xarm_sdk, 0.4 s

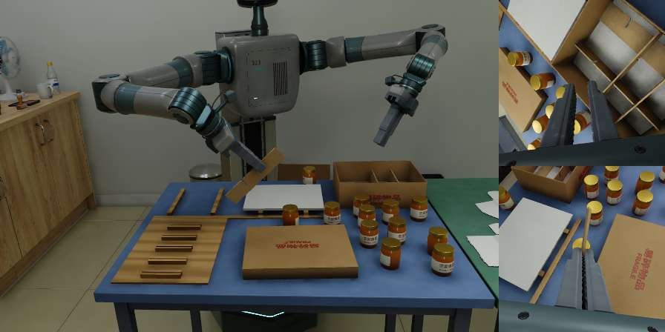R 621 -293 209, 0 69 -72, 97 -19 -18, 2. L 578 150 188, -1 -56 -83, -28 80 -53, 17. Base. Camera 1588 -747 603, -86 38 -35, 42 91 -5
right.set_servo_cartesian([620.7, -293.3, 208.9, -166.1, -41.9, 69.7])
right.set_gripper_position(15)
left.set_servo_cartesian([578.5, 150.4, 188.3, -147.3, -9.3, -166.7])
left.set_gripper_position(112)
base.move(0.0, 0.0, 0.0)

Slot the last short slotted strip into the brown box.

right.set_servo_cartesian([589.3, -172.6, 225.2, -163.2, -62.6, 71.1])
right.set_gripper_position(1)
left.set_servo_cartesian([570.7, 128.6, 202.9, -138.1, -23.9, -156.0])
base.move(0.0, 0.1, 0.0)
